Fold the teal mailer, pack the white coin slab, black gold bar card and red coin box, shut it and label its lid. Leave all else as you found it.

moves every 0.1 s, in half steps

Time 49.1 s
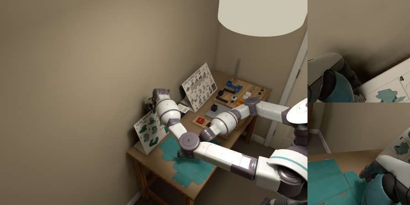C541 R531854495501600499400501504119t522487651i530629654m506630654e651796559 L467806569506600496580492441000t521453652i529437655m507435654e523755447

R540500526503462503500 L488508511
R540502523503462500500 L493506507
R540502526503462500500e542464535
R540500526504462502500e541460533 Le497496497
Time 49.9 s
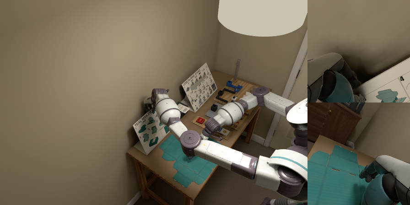C541 R546854505497600504411499455119t522487651i530629654m506630654e668784571 L465806570506600496581493441000t521453652i529437655m507435654e525754449

R540502526503462500500
R541502528503462500500
R541500528504462502500e529476514
R538500525503464500500e526480511
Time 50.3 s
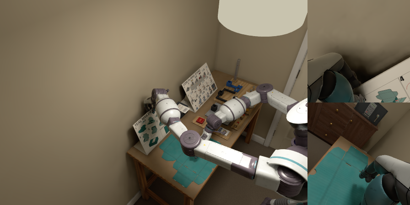C541 R554854510494600506425499433119t522487651i530629654m506630654e675779574 L465806570506600496580493441000t521453652i529437655m507435654e525754449

R523500517500476500500e514488506
Re504496502
hold
R500500500501500499500
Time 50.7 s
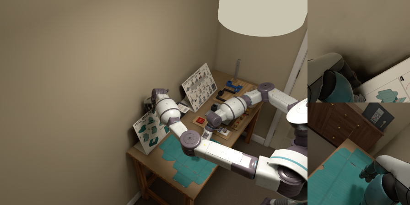C541 R557854512493600505433499426119t522487651i530629654m506630654e677777575 L465806570506600496580493441000t521453652i529437655m507435654e525754449

hold
hold
L500504500t503483494i500511496m500505498
Lt501500500i500501500m500501500
Lt500501500i500499500m500499500
